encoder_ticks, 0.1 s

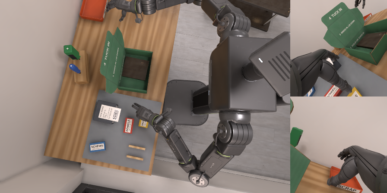R joints 19 61 -22 108 14 -41 70, 603 -362 1024, 58 13 -80, 79 -31 52, 68, tips 13 -1 104, 18 80 106, 4 80 106, -11 80 102, -23 78 91. L joints 7 48 -30 137 25 -61 32, 424 131 946, 20 -17 -97, -88 41 -25, 81, tips 13 8 104, 20 -87 105, 5 -87 105, -8 -34 55, -18 -33 49. Torso joints 770. Base. Camera 420 180 1865, -1 -13 -99, -100 -6 2
2264,2739,1794,3272,2209,1586,2848,68,13,-1,104,18,80,106,4,80,106,-11,80,102,-23,78,91,2132,2590,1712,3605,2337,1351,2412,81,13,8,104,20,-87,105,5,-87,105,-8,-34,55,-18,-33,49,770,0,0,2048

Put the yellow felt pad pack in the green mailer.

2264,2739,1794,3272,2208,1585,2848,68,13,-1,104,18,80,106,4,79,106,-11,80,102,-24,81,89,2103,2598,1739,3629,2288,1244,2487,81,13,9,104,20,-87,105,5,-87,106,-8,-34,56,-18,-33,49,770,0,0,2048
